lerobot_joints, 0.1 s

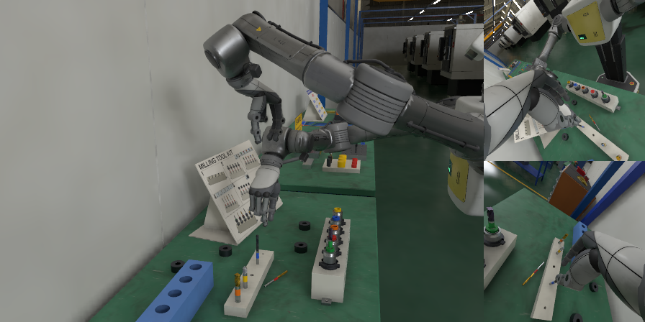R joints 75 21 -61 91 74 -64 4, 628 159 168, -1 -1 -100, 23 97 -1, 11, tips 15 31 134, 16 70 136, 7 48 80, -11 43 72. L joints 98 65 -65 77 142 -104 -72, 610 262 425, 0 0 -100, 51 86 0, 32, tips 15 -27 134, 26 -75 136, 7 -75 135, -11 -43 71. Torso joints 764. Base. Camera 398 1244 627, 26 -93 -25, -96 -26 -2
{"right_j1.pos": 74.6, "right_j2.pos": 20.6, "right_j3.pos": -61.0, "right_j4.pos": 90.6, "right_j5.pos": 74.4, "right_j6.pos": -63.6, "right_j7.pos": 3.6, "right_grip.pos": 11, "right_thumb_x.pos": 15.4, "right_thumb_y.pos": 31.5, "right_thumb_z.pos": 134.4, "right_index_x.pos": 16.4, "right_index_y.pos": 69.6, "right_index_z.pos": 135.7, "right_middle_x.pos": 7.1, "right_middle_y.pos": 47.6, "right_middle_z.pos": 80.2, "right_ring_x.pos": -10.6, "right_ring_y.pos": 43.4, "right_ring_z.pos": 71.5, "left_j1.pos": 97.5, "left_j2.pos": 64.8, "left_j3.pos": -64.7, "left_j4.pos": 76.5, "left_j5.pos": 141.6, "left_j6.pos": -103.6, "left_j7.pos": -72.3, "left_grip.pos": 31, "left_thumb_x.pos": 14.7, "left_thumb_y.pos": -26.8, "left_thumb_z.pos": 134.2, "left_index_x.pos": 26.0, "left_index_y.pos": -74.9, "left_index_z.pos": 135.8, "left_middle_x.pos": 6.6, "left_middle_y.pos": -74.6, "left_middle_z.pos": 135.1, "left_ring_x.pos": -10.7, "left_ring_y.pos": -43.3, "left_ring_z.pos": 71.1, "t1.pos": 763.9, "forward.pos": 0.0, "left.pos": 0.0, "turn_left.pos": 0.0}

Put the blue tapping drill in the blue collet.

{"right_j1.pos": 74.2, "right_j2.pos": 18.0, "right_j3.pos": -61.1, "right_j4.pos": 82.3, "right_j5.pos": 77.1, "right_j6.pos": -61.2, "right_j7.pos": -6.1, "right_grip.pos": 11, "right_thumb_x.pos": 15.5, "right_thumb_y.pos": 31.4, "right_thumb_z.pos": 134.4, "right_index_x.pos": 16.2, "right_index_y.pos": 70.1, "right_index_z.pos": 135.8, "right_middle_x.pos": 7.0, "right_middle_y.pos": 47.5, "right_middle_z.pos": 80.2, "right_ring_x.pos": -10.6, "right_ring_y.pos": 43.4, "right_ring_z.pos": 71.6, "left_j1.pos": 97.5, "left_j2.pos": 64.9, "left_j3.pos": -64.7, "left_j4.pos": 76.6, "left_j5.pos": 141.7, "left_j6.pos": -103.6, "left_j7.pos": -72.2, "left_grip.pos": 31, "left_thumb_x.pos": 14.2, "left_thumb_y.pos": -27.0, "left_thumb_z.pos": 134.2, "left_index_x.pos": 25.5, "left_index_y.pos": -75.6, "left_index_z.pos": 135.8, "left_middle_x.pos": 6.6, "left_middle_y.pos": -74.4, "left_middle_z.pos": 135.1, "left_ring_x.pos": -10.7, "left_ring_y.pos": -43.3, "left_ring_z.pos": 70.3, "t1.pos": 763.8, "forward.pos": 0.0, "left.pos": 0.0, "turn_left.pos": 0.0}
